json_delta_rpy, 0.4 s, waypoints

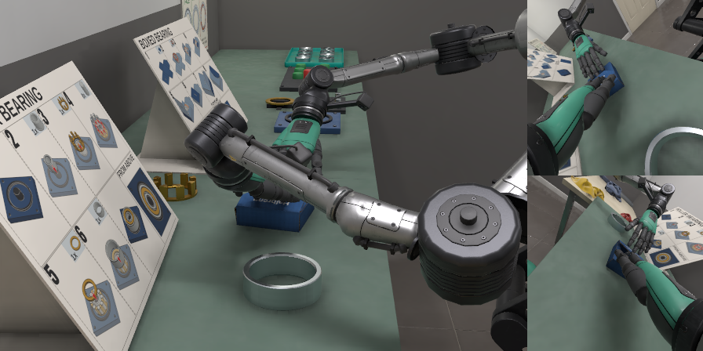R 498 -17 4, -1 18 -98, -2 98 18, 28, tips 56 104 74, 27 143 96, 3 151 104, -18 145 97, -40 123 85. L 490 224 20, 0 -7 -100, -6 100 -7, 30, tips 56 -104 75, 27 -143 97, 5 -154 100, -18 -145 97, -40 -122 85. Base. Camera 161 1061 426, 34 -88 -32, -93 -36 -1

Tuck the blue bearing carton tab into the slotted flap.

{"right": {"position": {"x": -0.6, "y": 2.9, "z": -2.7}, "rotation": {"roll": -2.2, "pitch": 0.4, "yaw": 0.1}, "grip": 0.28, "thumb": {"thumb_x": -0.1, "thumb_y": -0.2, "thumb_z": -0.3}, "index": {"index_x": -0.1, "index_y": -1.0, "index_z": 1.0}, "middle": {"middle_x": 1.1, "middle_y": -1.6, "middle_z": 1.6}, "ring": {"ring_x": 0.1, "ring_y": 0.0, "ring_z": 0.0}, "little": {"little_x": 0.0, "little_y": 0.2, "little_z": -0.2}}, "left": {"position": {"x": 0.8, "y": 0.7, "z": -3.5}, "rotation": {"roll": 1.2, "pitch": 0.8, "yaw": -0.1}, "grip": 0.30, "thumb": {"thumb_x": 0.8, "thumb_y": -0.4, "thumb_z": 0.1}, "index": {"index_x": -0.1, "index_y": 0.2, "index_z": -0.3}, "middle": {"middle_x": -2.0, "middle_y": 3.9, "middle_z": 5.3}, "ring": {"ring_x": -0.3, "ring_y": -0.9, "ring_z": -0.7}, "little": {"little_x": 0.0, "little_y": -0.1, "little_z": -0.1}}, "base": {"forward": 0.0, "left": 0.2, "turn_left": 0.1}}
